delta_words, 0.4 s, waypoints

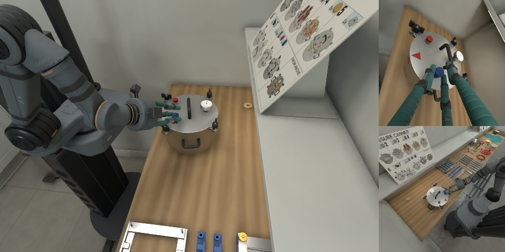R -74 525 578, 56 56 61, 38 -83 41, 32. Base. Camera 712, -3 72 70, 100 4 0

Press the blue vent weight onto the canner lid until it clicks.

R down 8 close 9 B500500500
